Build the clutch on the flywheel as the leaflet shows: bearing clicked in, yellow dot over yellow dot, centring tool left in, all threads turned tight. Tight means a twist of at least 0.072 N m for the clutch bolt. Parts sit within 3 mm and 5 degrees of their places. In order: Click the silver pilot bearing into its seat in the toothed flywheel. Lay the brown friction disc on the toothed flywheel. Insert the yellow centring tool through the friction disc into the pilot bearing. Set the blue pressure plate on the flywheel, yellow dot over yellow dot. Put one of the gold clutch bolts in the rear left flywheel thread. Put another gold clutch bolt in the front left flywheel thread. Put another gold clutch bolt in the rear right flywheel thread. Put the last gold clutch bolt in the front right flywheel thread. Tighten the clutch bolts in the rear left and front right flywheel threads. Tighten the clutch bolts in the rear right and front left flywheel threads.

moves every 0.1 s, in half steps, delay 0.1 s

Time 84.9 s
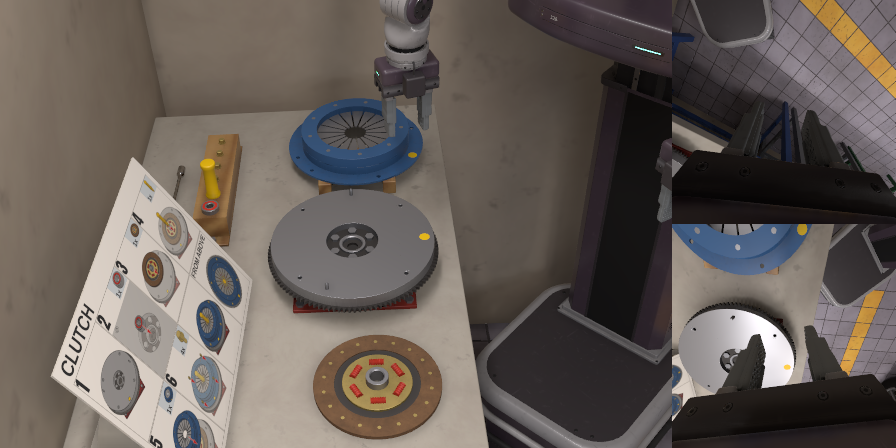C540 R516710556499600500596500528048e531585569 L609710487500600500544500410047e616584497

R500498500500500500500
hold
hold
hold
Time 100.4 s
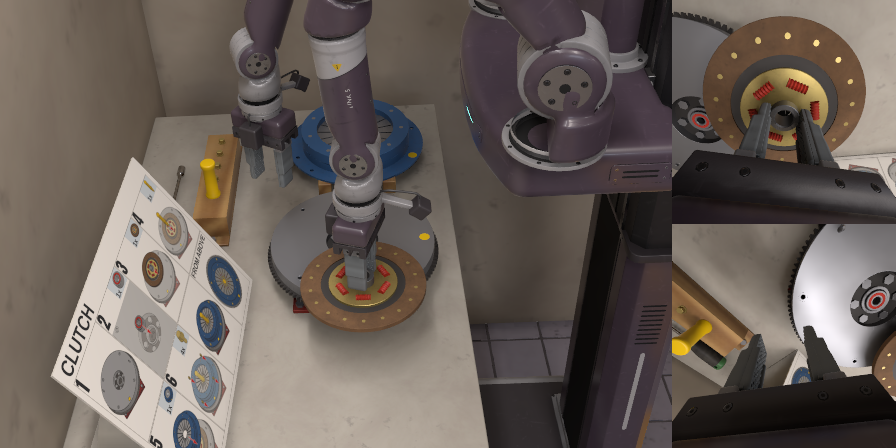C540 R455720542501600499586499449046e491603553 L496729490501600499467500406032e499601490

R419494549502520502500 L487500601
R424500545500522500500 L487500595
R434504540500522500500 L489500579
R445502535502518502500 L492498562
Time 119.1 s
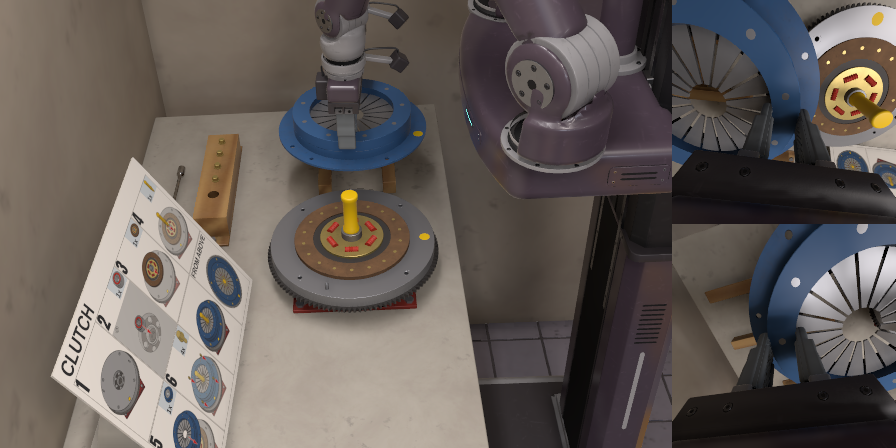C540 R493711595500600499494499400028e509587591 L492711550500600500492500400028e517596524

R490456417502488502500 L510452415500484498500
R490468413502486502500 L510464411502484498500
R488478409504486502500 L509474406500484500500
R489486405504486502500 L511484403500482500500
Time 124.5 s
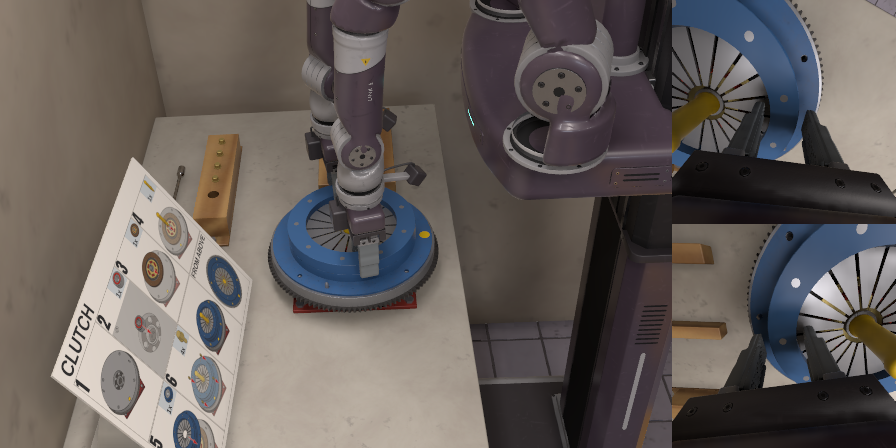C540 R486731543501600503521503402046e498605546 L497732499502600503520503402046e509606493

R497474506500502500478 L504474498500502500500
R483470514500514502500 L503466492500510500500
R464470523500526502500 L504464482500520500472
R435480530500544502500 L503470464498540502500
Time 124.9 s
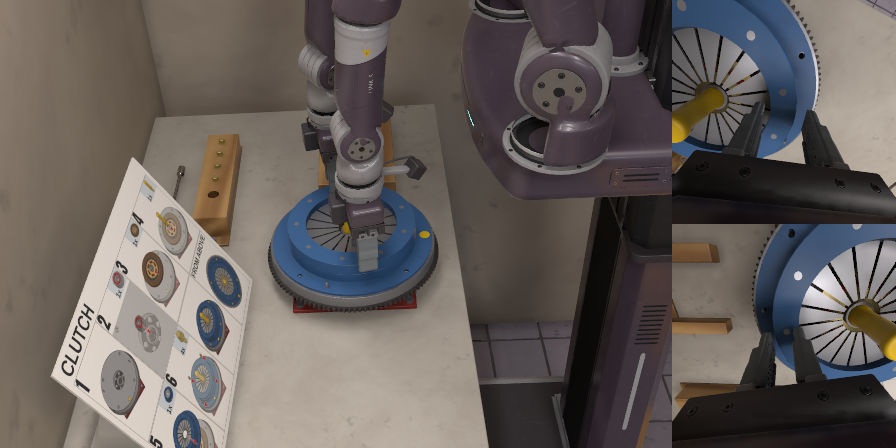C540 R484726544501600504516503401024e499601548 L497727498502600504517504402046e510602492

R410496538498560500500 L503480444498560502500
R394508540498572502500 L503488428498574502500
R386512540500578504500 L503492420496584502500
R386514542500580504500 L508494416496588502500
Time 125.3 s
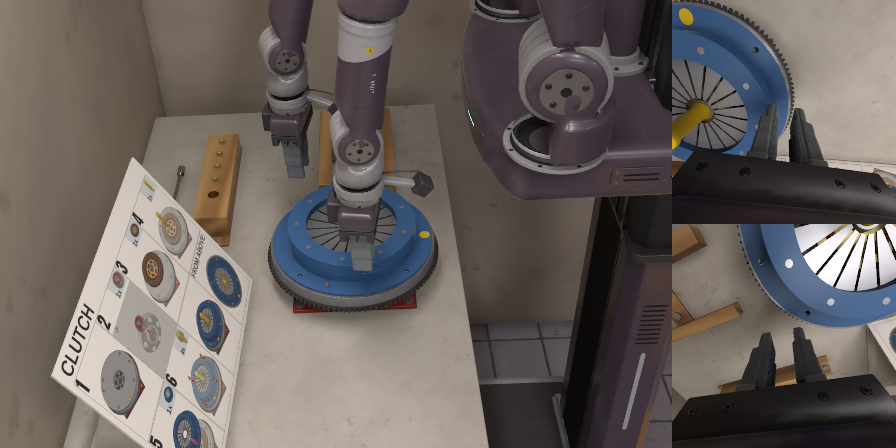C540 R465725552502600502475502403024e493604557 L497722487502600503476504403018e513597483

R385516544500578504500 L508494416496590502500
R392520540500570504500 L508494416498590502500
R404524535502560504500 L508494416498590502500
R427526527502542504500 L506494416496590502500
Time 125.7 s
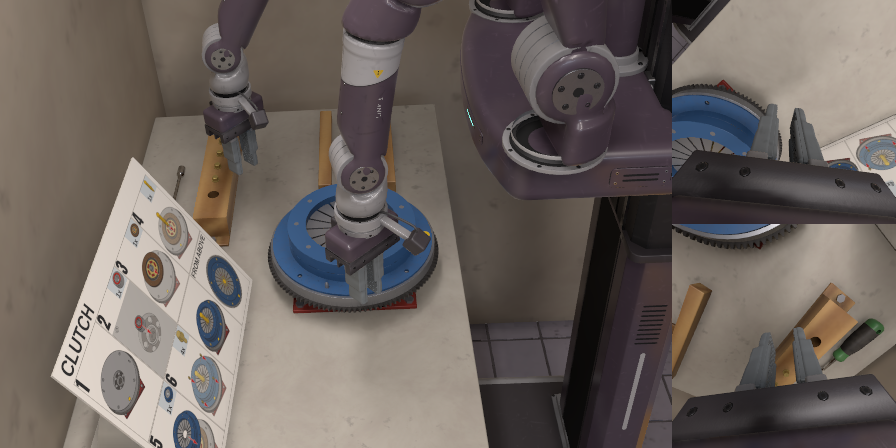C540 R441729562501600500426501432024e484617565 L497721470501600502421502439018e515596471

R448528519500524504500e489538507 L506494418496588502500e514502453
R469524513500512502500 L507494424498580502500
R485518507 L506496434498570502500
L504498452498552500500
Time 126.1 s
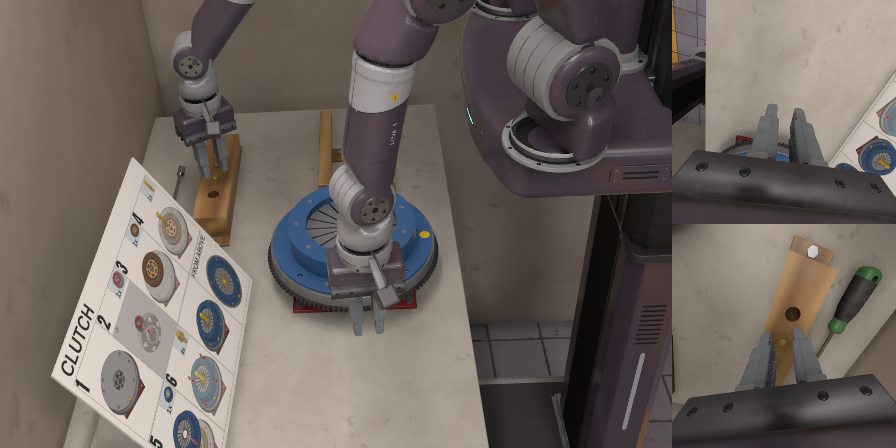C540 R429734567500600500413501450024e479629568 L497720453500600501400500498018e518596460

R500500502 L503496470498532500500
L503498486498516500500
hold
hold
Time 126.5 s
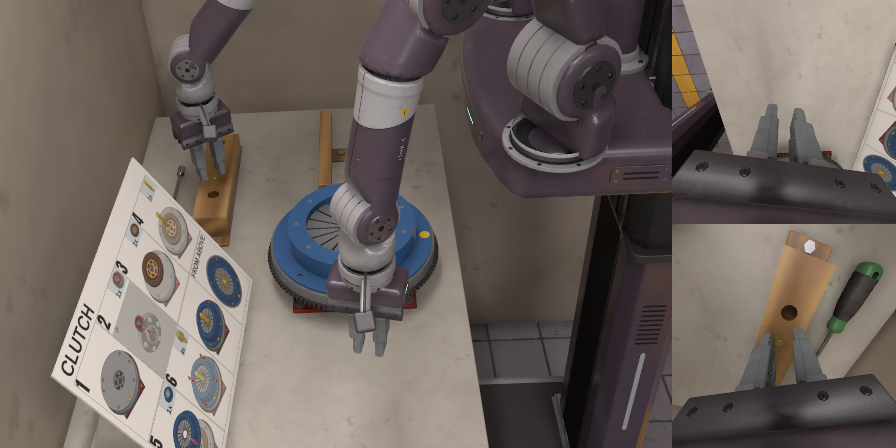C540 R428736567500600501413500450024e479631568 L498720445500600501403500525018e519597456

hold
hold
L502498502
hold
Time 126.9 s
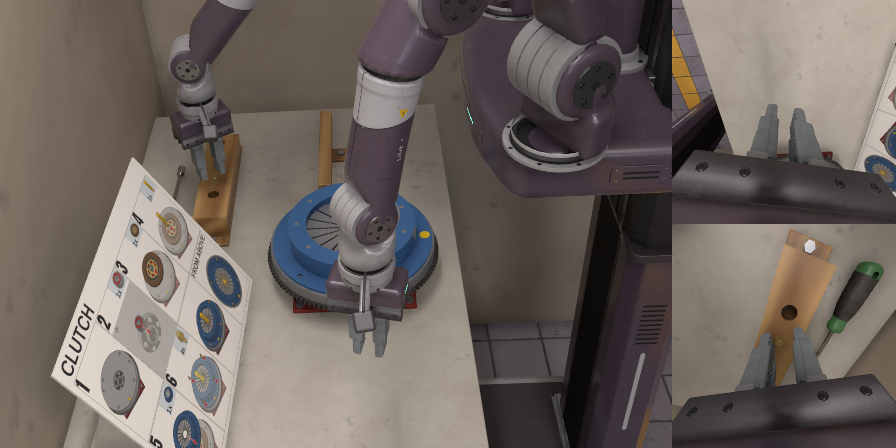C540 R428736567500600501413500450024e479631568 L497720445500600500403500526018e518597456

R502498502 L504498502
L504498502
L502498502
hold
R504500502
R506506505
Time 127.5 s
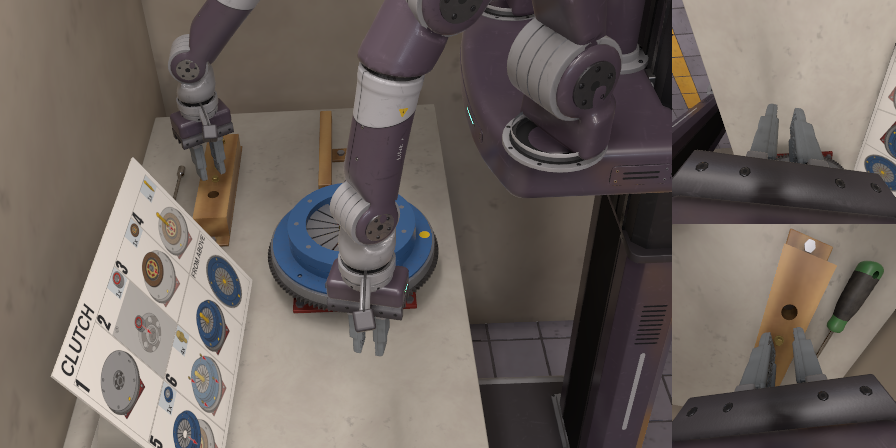C540 R428736567500600501413500450024e479631568 L498720446500600500403500525018e518597456

R507512509500498500500
R507520513
R507524513
R505520509
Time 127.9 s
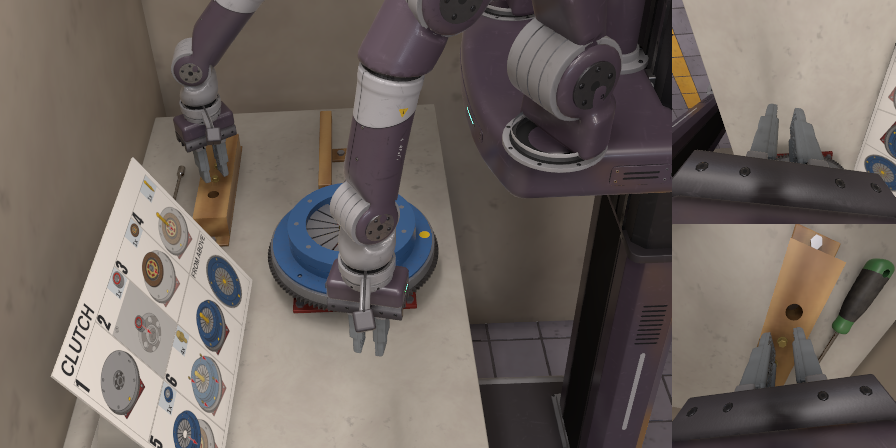C540 R429739569500600501414501449024e479633569 L498720446500600500403500525018e518597456

R504512502
R502504500
hold
hold
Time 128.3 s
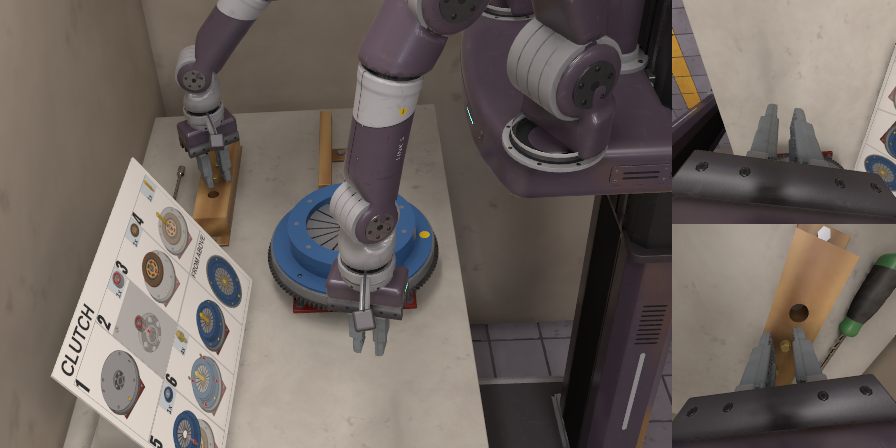C540 R429742570500600501414500449024e479636570 L498720446500600500403500525018e518597456

R502498500498500500476
hold
hold
hold
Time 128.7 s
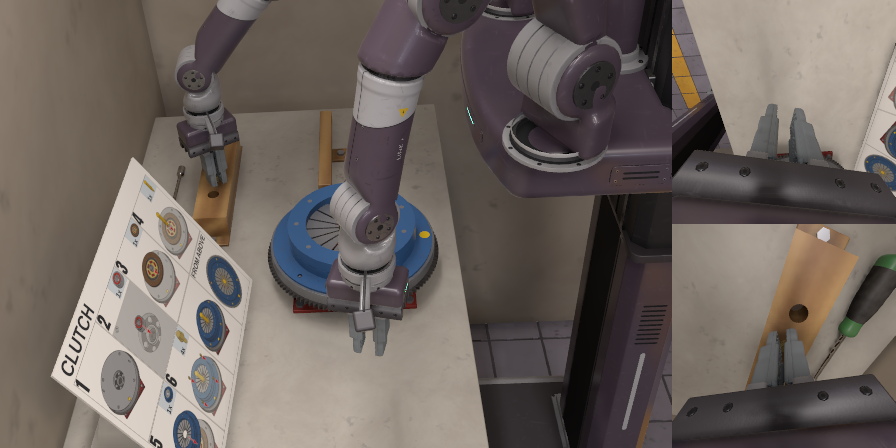C540 R429742570500600500414500449009e479636570 L498720446500600500403500525018e518597456

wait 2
R502492502
R502482500
R504468496
R509456489
R521450472500504500500
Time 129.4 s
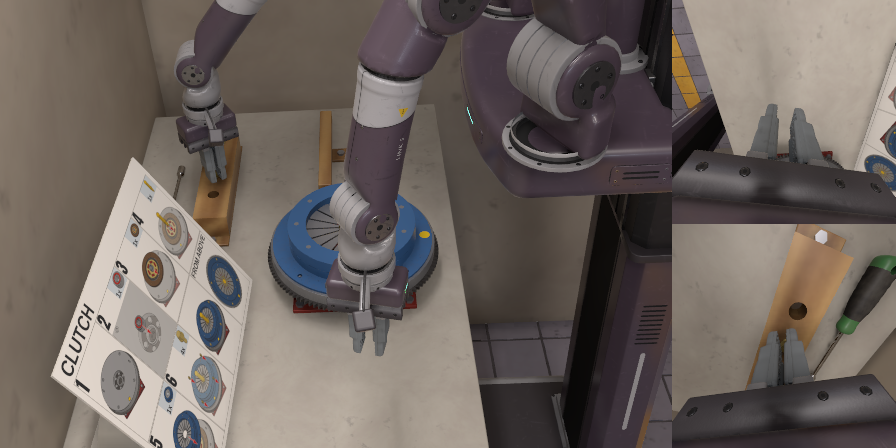C540 R429737569500600500414500449009e479630570 L497720446500600500403500525018e518597456

R530450453500510500500
R541458427500520500500
R551468406500528498500
R558478393500532498500
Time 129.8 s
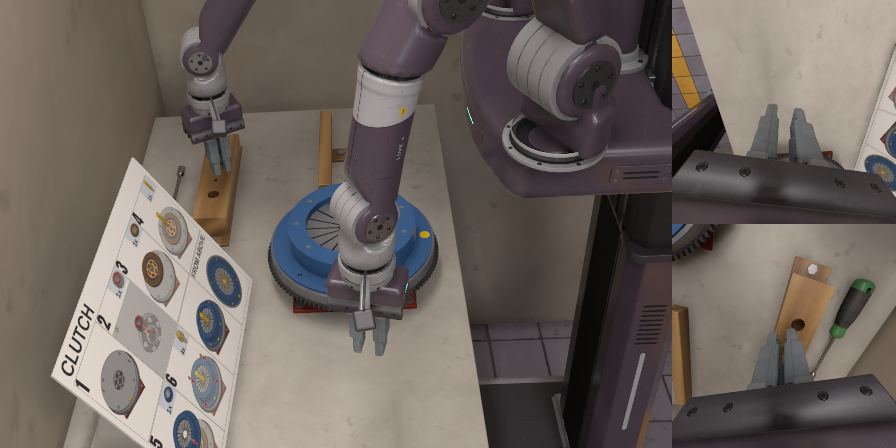C540 R435729559499600500410499457009e482619563 L498720446500600500403500525018e518597456

R563484387500536500500
R565488385500538500500
R563488385498538500500
R565488385498538498500
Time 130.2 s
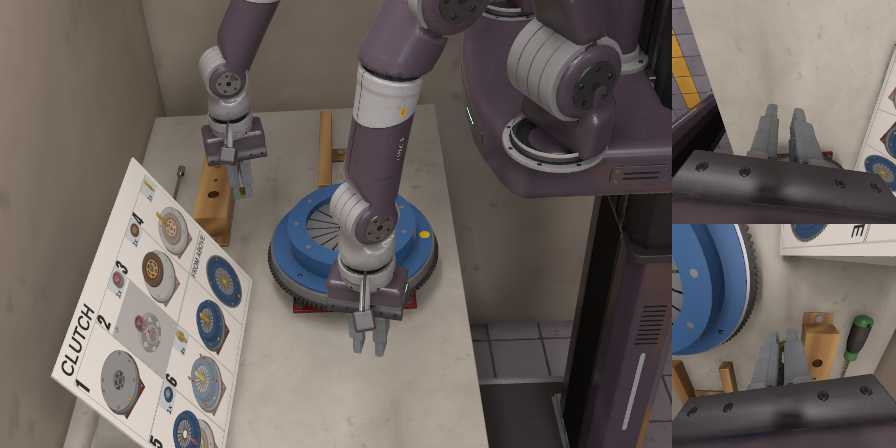C540 R447725534499600501402499481009e488612547 L498720446500600500403500525018e518597456

R563486385498538500500
R560490389498538500500
R558496397498534500500
R548508420498528500500
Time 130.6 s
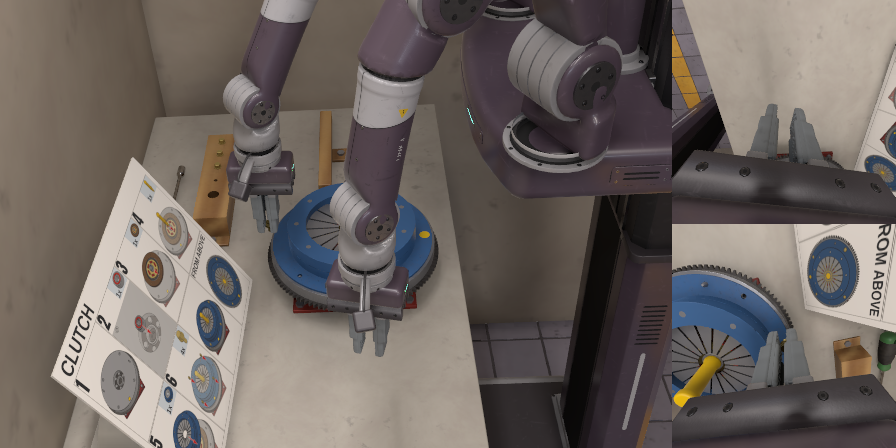C540 R459723509499600501400499510009e496610532 L498720445500600500403500525018e518597456

R537522447498520500500
R524536476498512500500
R514542495
R508534503
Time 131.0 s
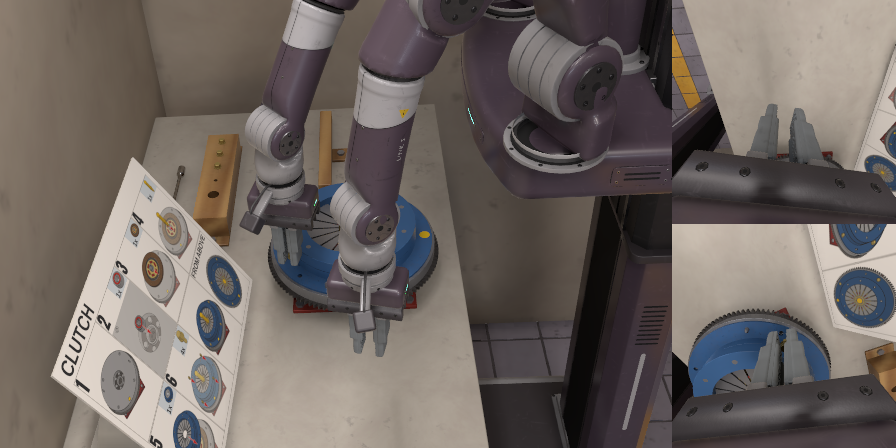C540 R467727497499600501403499525009e501615523 L498720445500600500403500525018e518597456

R506520505500500500500
R504508504
hold
R502498502
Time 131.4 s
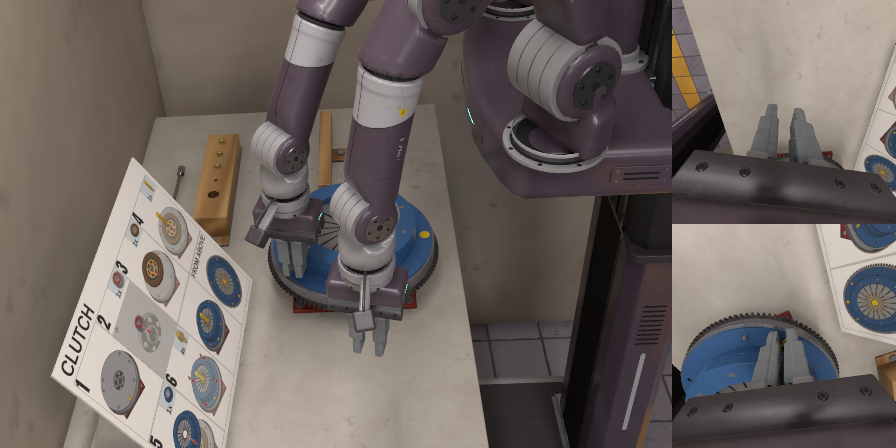C540 R468733497499600500403499525009e500619523 L497720446500600500403500525018e518597456

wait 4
R502498504
hold
hold
hold
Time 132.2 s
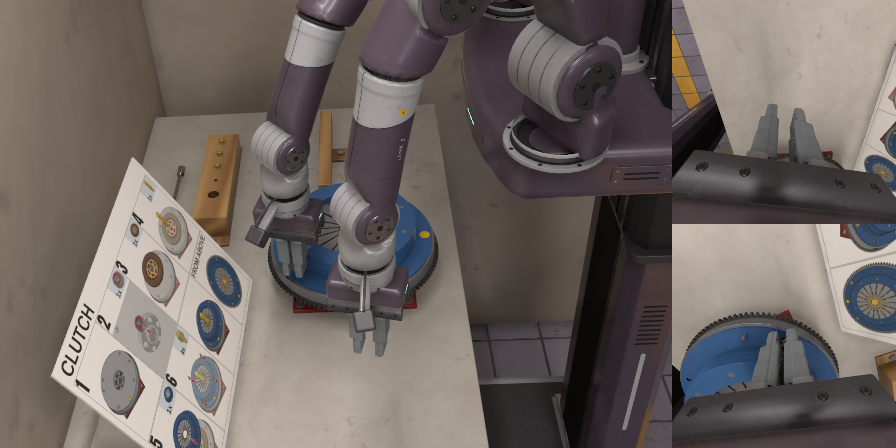C540 R468733497499600500403499525009e500618523 L498720446500600500403500525018e518597456

R504500502
R506502505
R505504507
R504506504498500498500
R504508502
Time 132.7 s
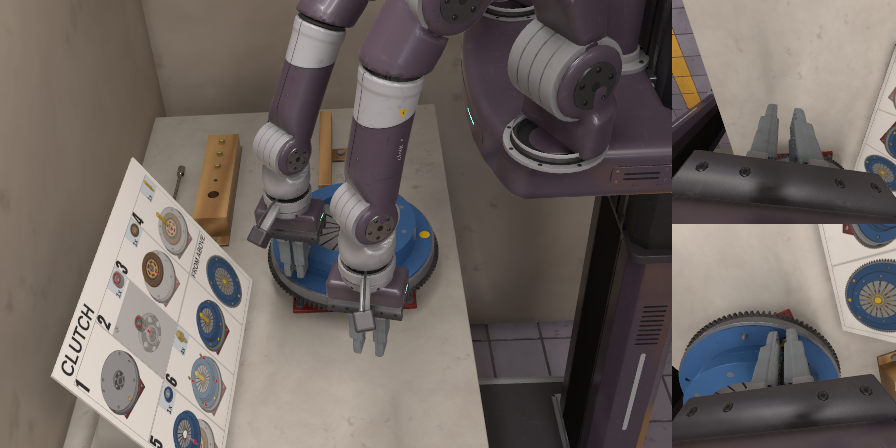C540 R469734498500600500403500525009e500619523 L498720445500600500403500525018e518597456

R502506502500500500500
R502506502
R502506502
R502506502
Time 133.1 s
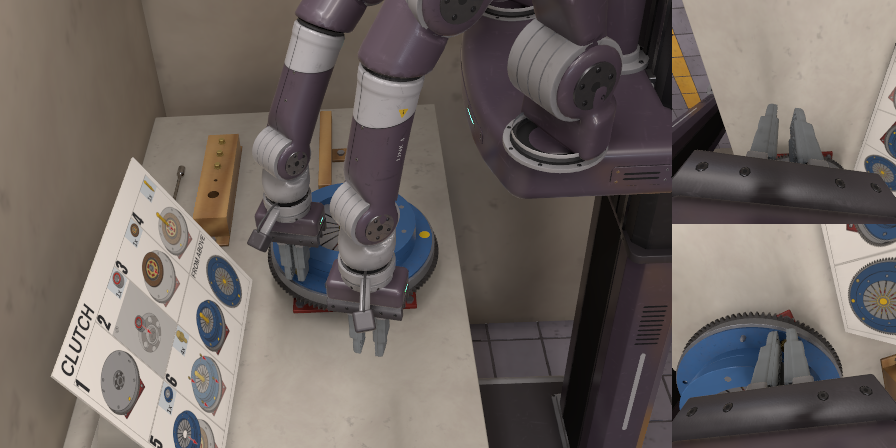C540 R469736498500600500403500525009e500620523 L498720445500600500403500525018e518597456

R502508502
R502506502
R502498502
hold
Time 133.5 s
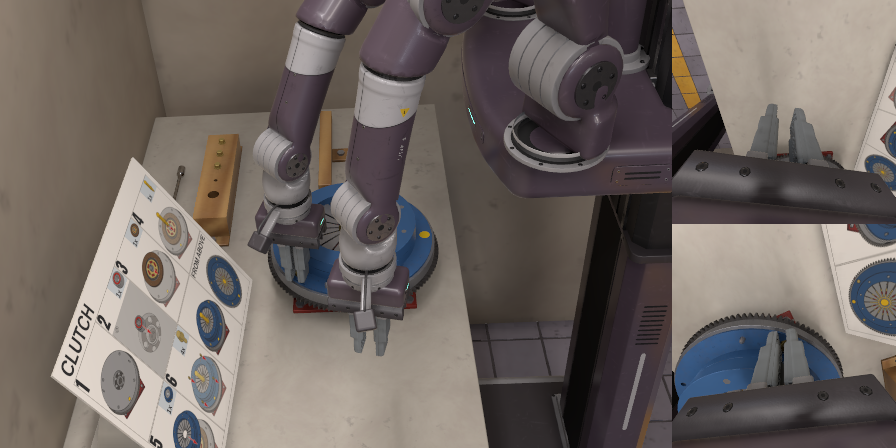C540 R469736498500600500403500525009e499621523 L498720446500600500403500525018e518597456

hold
hold
hold
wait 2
R502498502500500500510
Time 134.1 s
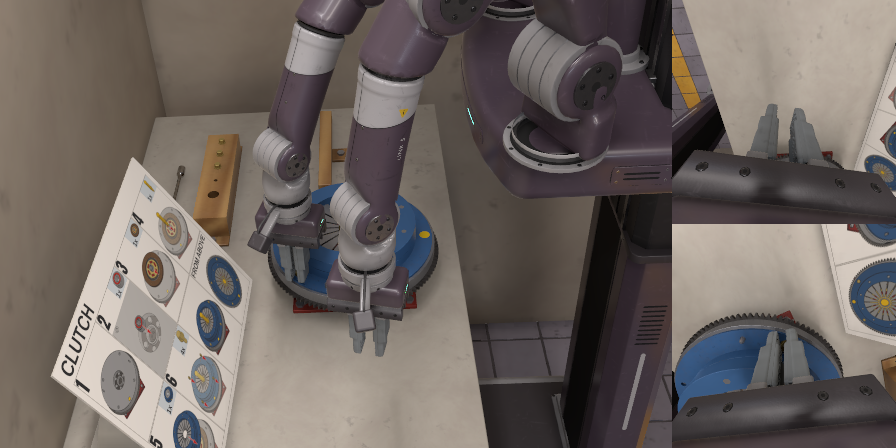C540 R469736498500600500403500525009e499621523 L498720445500600500403500525018e518597456

R502498502500500500508
R502494502
R500486500
R498474500
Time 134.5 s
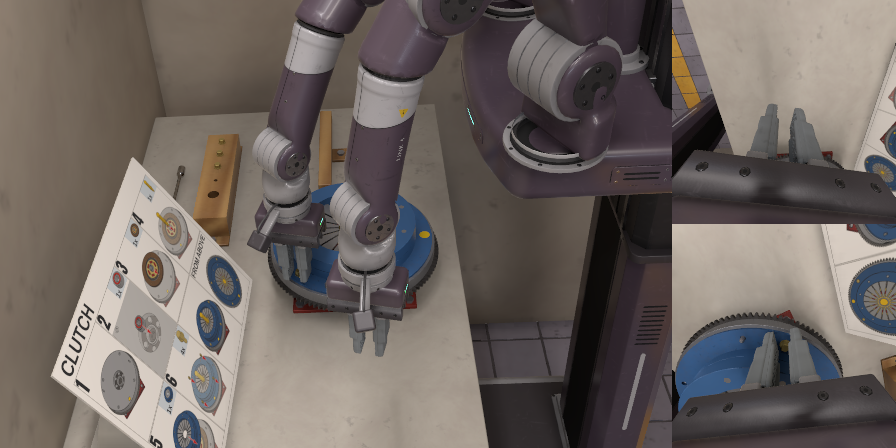C540 R469735498500600500403500525017e499621523 L498720446500600500403500525018e518597456

R496460502500498500500
R491450505500496500507
R482452524500492500500
R471464550500486500500
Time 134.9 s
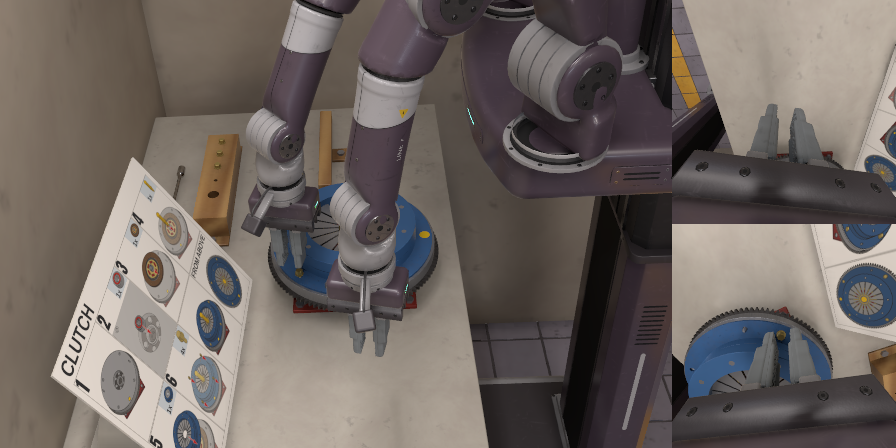C540 R467727498500600500403500523024e500615524 L498720445500600500403500525018e518597456

R461482577500478500500
R455498598500472500500
R452504608500470500500
R449508612500468500500
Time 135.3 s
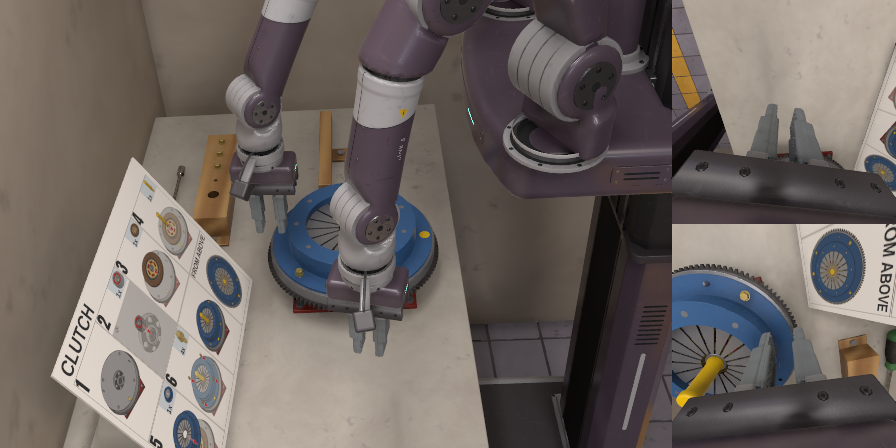C540 R458724516500600500400500506024e495610534 L497720446500600500403500525018e518597456

R449510612500468500500
R449510612502468502500
R447508612502468502500
R447508612500468502500
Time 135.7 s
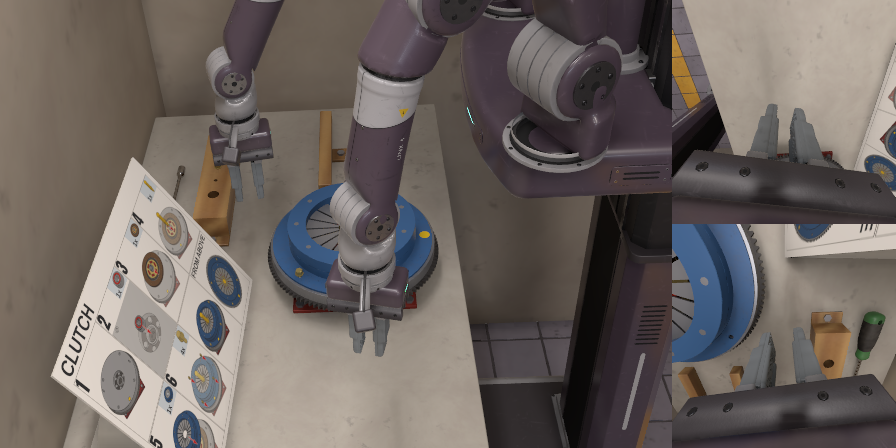C540 R447726540500600500402500482024e488612550 L498720446500600500403500525018e518597456

R447510612500468500500
R450512610502468500500
R452516602502472502500
R457520590502478502500
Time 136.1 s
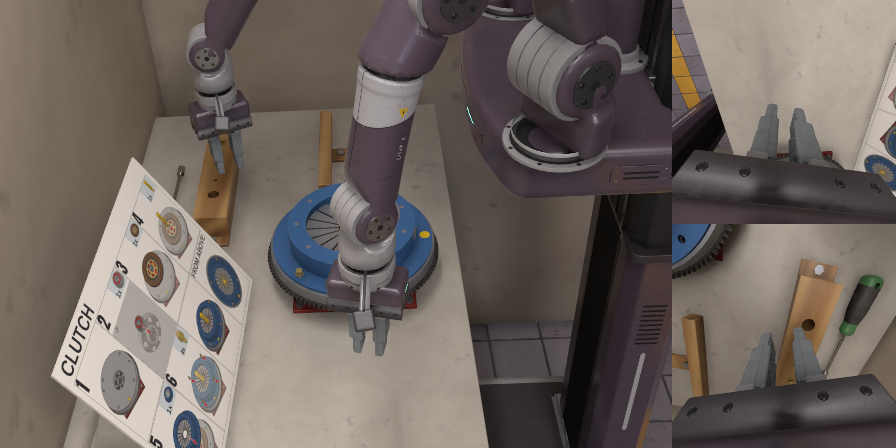C540 R436729564501600500409501459024e482618565 L497720446500600500403500525018e518597456

R467524569502484502500
R477526548500490502500
R485522529
R495514514
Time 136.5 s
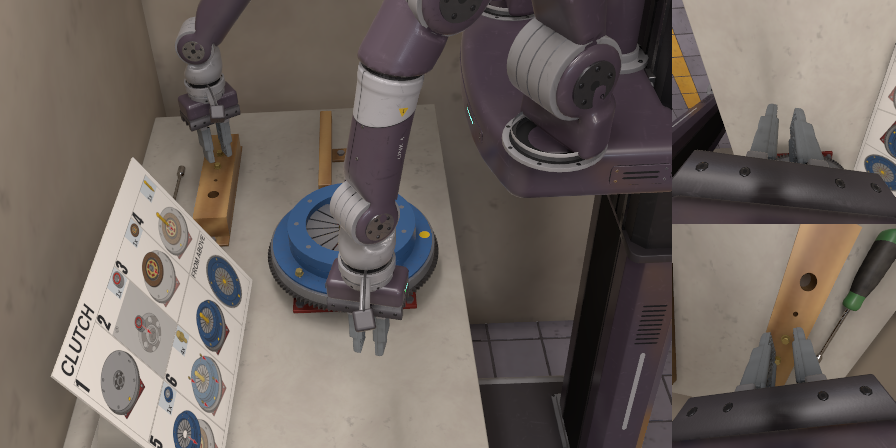C540 R430734578500600499413500450024e480628575 L497720446500600500403500525018e519597456

R497506506
R500500502
hold
hold
hold
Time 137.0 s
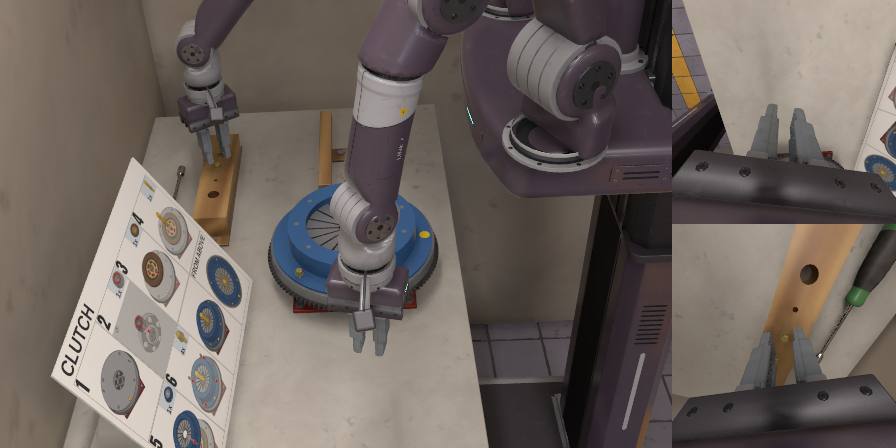C540 R429736579500600500413500450024e480630576 L498720446500600500403500525018e518597456

hold
R502498498
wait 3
R502506502
R502514502
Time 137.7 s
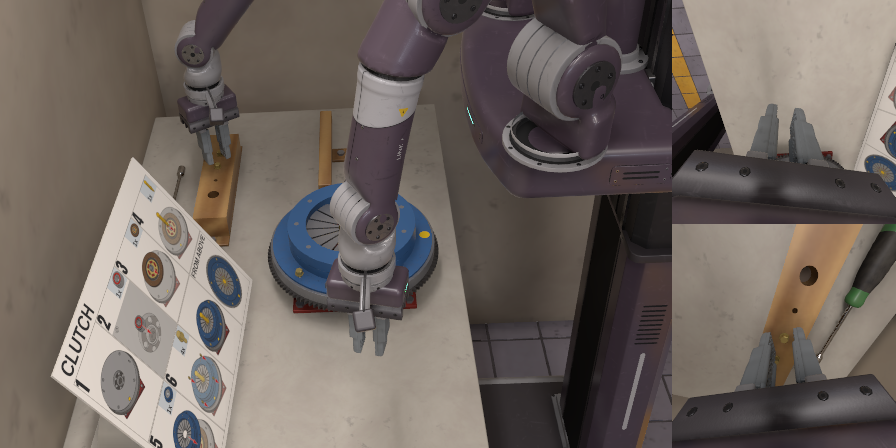C540 R429736579500600500413500450024e480630576 L498720446500600500403500525018e518597456

R502520504502500500500
R502524504
R502520502
R502510500
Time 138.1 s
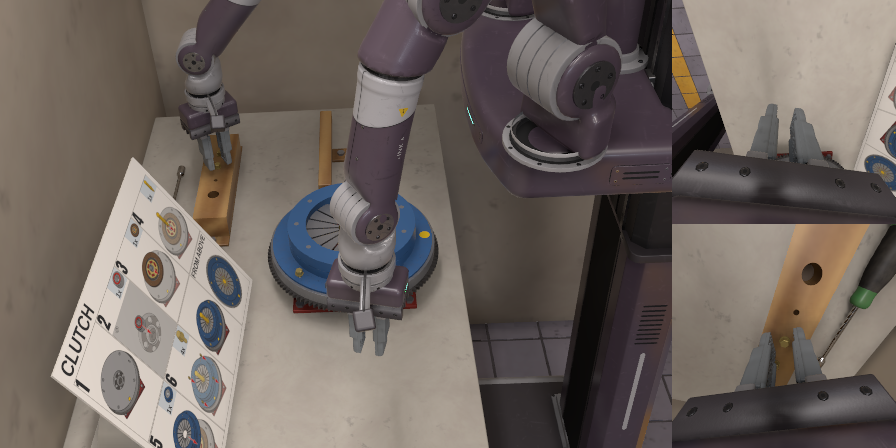C540 R429740579500600501413500450024e480635576 L498720446500600500403500525018e518597456

R502504500
hold
hold
R502498500500500500476
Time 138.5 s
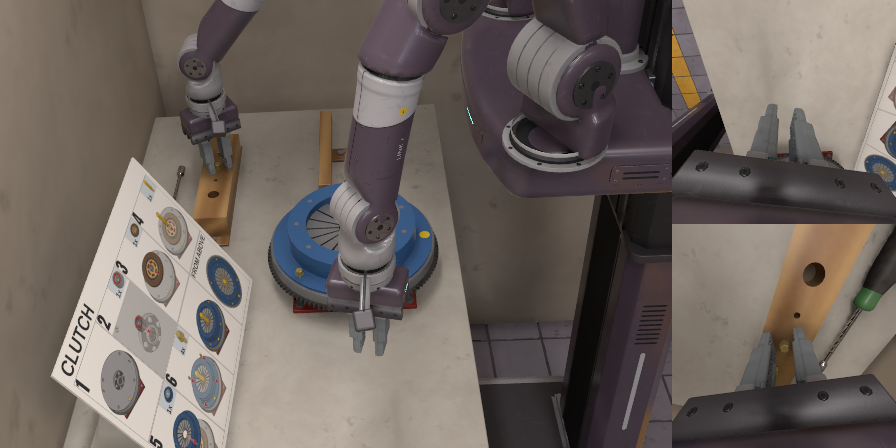C540 R429742580500600501413500450024e480637576 L498720446500600500403500525018e518597456

hold
hold
hold
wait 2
R504492502
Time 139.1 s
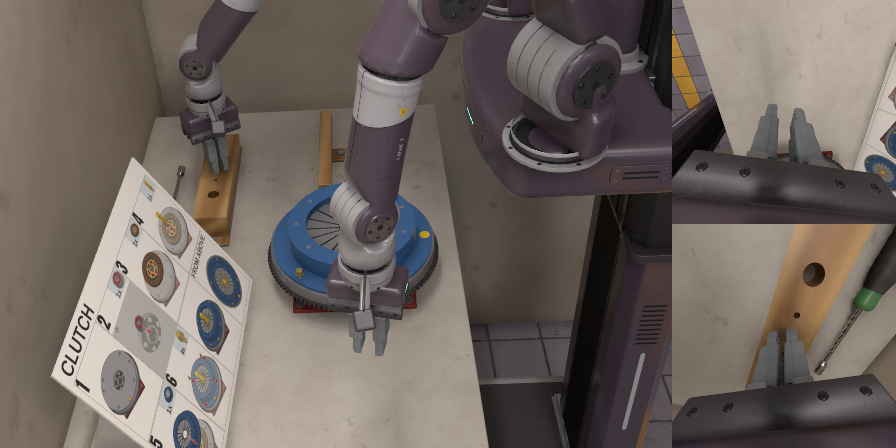C540 R429742579500600501413500450009e480637576 L498720446500600500403500525018e518597456

R504484500
R504472498
R509462493
R518452482
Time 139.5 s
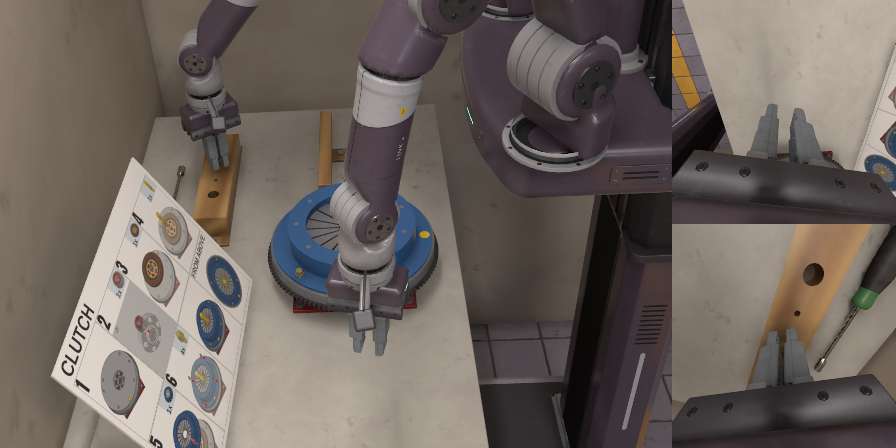C540 R429739579500600501413500450009e480633576 L497720446500600500403500525018e518597456

R531448465
R544454442
R555466423
R563476409
